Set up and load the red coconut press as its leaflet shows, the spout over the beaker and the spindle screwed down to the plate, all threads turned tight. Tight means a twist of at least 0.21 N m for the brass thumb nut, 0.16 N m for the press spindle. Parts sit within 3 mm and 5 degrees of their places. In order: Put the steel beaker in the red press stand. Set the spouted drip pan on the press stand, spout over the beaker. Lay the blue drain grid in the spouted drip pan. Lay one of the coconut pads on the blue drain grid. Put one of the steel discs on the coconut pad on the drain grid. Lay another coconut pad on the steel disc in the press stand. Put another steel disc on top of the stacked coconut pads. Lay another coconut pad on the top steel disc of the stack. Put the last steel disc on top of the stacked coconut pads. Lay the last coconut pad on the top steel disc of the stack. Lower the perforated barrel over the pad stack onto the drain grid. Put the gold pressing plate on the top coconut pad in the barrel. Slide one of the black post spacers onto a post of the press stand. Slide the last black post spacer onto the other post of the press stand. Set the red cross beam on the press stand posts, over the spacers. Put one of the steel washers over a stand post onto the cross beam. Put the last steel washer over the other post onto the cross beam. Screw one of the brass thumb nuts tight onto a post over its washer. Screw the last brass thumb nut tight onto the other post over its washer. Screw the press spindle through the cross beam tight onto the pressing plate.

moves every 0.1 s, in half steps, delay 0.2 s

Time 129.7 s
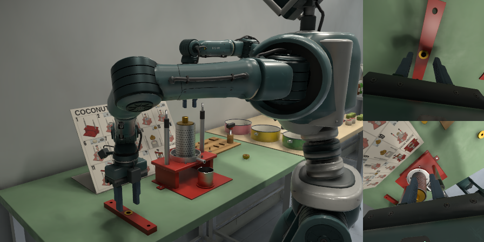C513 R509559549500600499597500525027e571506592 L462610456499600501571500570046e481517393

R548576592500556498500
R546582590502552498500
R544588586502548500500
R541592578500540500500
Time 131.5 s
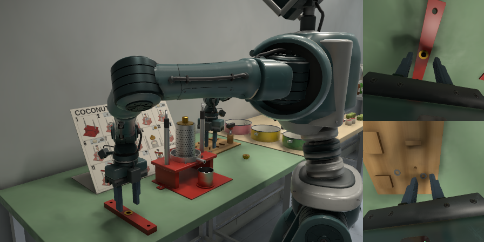C513 R532613593500600499586500449027e599524598 L462610456499600501571500570046e481516393

hold
L500508500
L500518500
L500528500
L500534500
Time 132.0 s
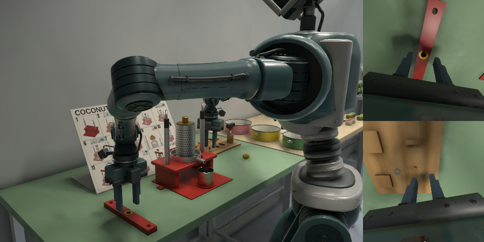C513 R532613593500600499586500449027e599524598 L462611456499600501571500570046e481517393

L500530502
L500522500
L500512500
hold
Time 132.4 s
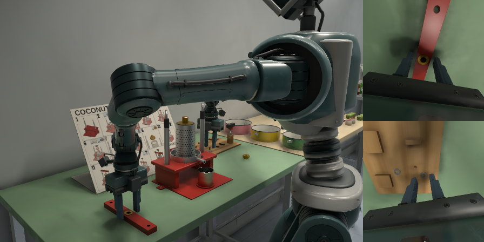C513 R532613593500600499586500449027e599524598 L462617456500600501571500570046e480520395

hold
L500500500500500500477
hold
hold
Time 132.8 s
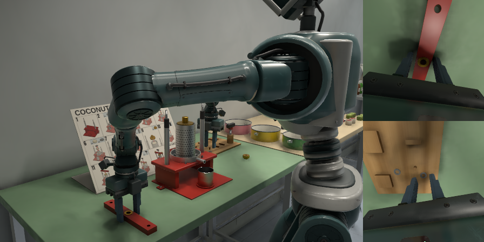C513 R532613593500600499586500449027e599524598 L462619456499600501571500570046e480521395

hold
hold
hold
hold
